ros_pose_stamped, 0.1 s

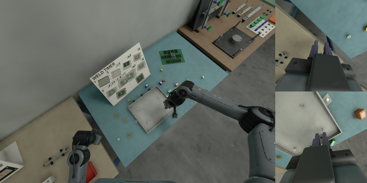R 415 -216 913, 0 0 -100, 21 -98 0, 12. L 189 260 936, 0 0 -100, -29 -96 0, 22. Base. Camera 216 2 1715, 36 1 -93, 3 -100 0
right_pose: {position: {x: 0.4147, y: -0.2155, z: 0.9128}, orientation: {x: -0.994, y: -0.108, z: 0.001, w: 0.002}}
right_gripper: {position: 0.0124}
left_pose: {position: {x: 0.1890, y: 0.2596, z: 0.9362}, orientation: {x: -0.989, y: 0.146, z: 0.000, w: 0.000}}
left_gripper: {position: 0.0223}
base: {forward: 0.0000, left: 0.0000, turn_left: 0.000}

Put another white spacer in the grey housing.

right_pose: {position: {x: 0.4229, y: -0.2198, z: 0.9040}, orientation: {x: -0.995, y: -0.096, z: -0.001, w: 0.002}}
right_gripper: {position: 0.0081}
left_pose: {position: {x: 0.1889, y: 0.2595, z: 0.9361}, orientation: {x: -0.989, y: 0.146, z: 0.000, w: 0.000}}
base: {forward: 0.0001, left: 0.0000, turn_left: 0.000}
